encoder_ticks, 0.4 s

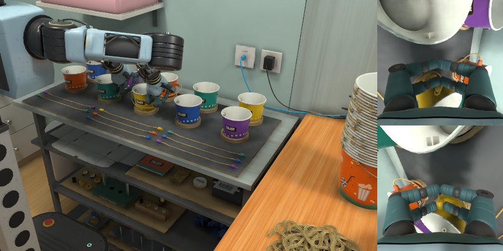R joints 84 64 -112 114 -133 46 72, 511 -246 70, 50 10 -86, -87 8 -49, 0, tips 19 -7 108, 19 7 108, -19 12 109, -19 -12 109. L joints 65 1 -90 79 -147 82 78, 518 -77 76, 53 2 -85, 84 -10 53, 0, tips 19 3 109, 19 -7 111, -19 -5 109, -19 6 109. Torso joints 648. Base. Camera -575 -1010 707, 75 44 -50, 51 -86 1
3000,2777,778,3343,536,2575,2871,0,19,-7,108,19,7,108,-19,12,109,-19,-12,109,2791,2057,1022,2952,381,2977,2940,0,19,3,109,19,-7,111,-19,-5,109,-19,6,109,648,0,0,2048

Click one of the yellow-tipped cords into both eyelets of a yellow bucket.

2996,2760,783,3346,527,2588,2890,0,19,-6,107,19,6,107,-19,9,108,-19,-9,108,2791,2035,1022,2935,381,2979,2943,0,19,-6,101,19,10,96,-19,7,97,-19,-7,98,648,0,0,2048
